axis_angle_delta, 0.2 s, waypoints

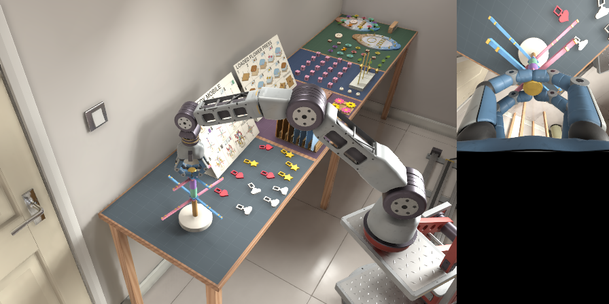R 791 -467 1031, 1 -1 -100, -91 41 -1, 0, tips 19 -6 129, 18 6 128, -18 8 128, -18 -9 128. Base. Camera 1164 559 2047, -34 -68 -64, -89 45 0

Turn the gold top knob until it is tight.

position: 0.0 0.1 -0.6; rotation: 0.08 0.11 -0.99 3.8; gripper: 0.1; thumb: 0.0 0.5 -0.2; index: 0.0 -0.8 -0.4; middle: 0.0 -0.7 -0.3; ring: 0.0 0.6 -0.2
base: 0.0 0.0 0.0
